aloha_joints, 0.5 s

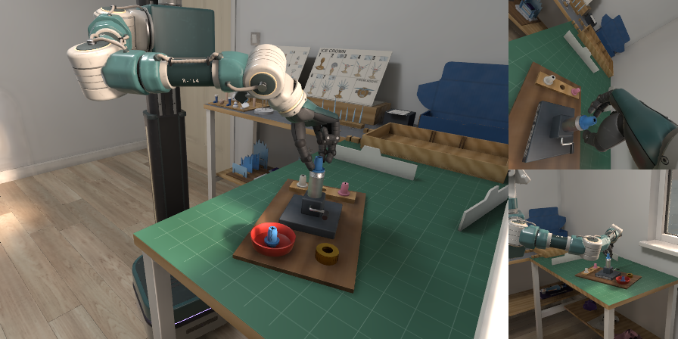R joints 76 18 -76 69 102 -56 -65, 632 101 953, 27 16 -95, -18 98 11, 34, tips 15 23 124, 24 71 126, 6 71 125, -10 41 60, -22 40 54. Torso joints 693. Camera 1063 -342 1179, -77 51 -39, 54 84 4
[1.327, 0.322, -1.334, 1.199, 1.788, -0.970, -1.137, 0.35, 0.015, 0.023, 0.124, 0.024, 0.071, 0.126, 0.006, 0.071, 0.125, -0.010, 0.041, 0.060, -0.022, 0.040, 0.054, 0.693]

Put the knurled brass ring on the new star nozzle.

[1.362, 0.327, -1.320, 1.214, 1.785, -0.992, -1.089, 0.39, 0.015, 0.019, 0.125, 0.024, 0.075, 0.126, 0.006, 0.074, 0.125, -0.010, 0.039, 0.065, -0.022, 0.039, 0.059, 0.693]
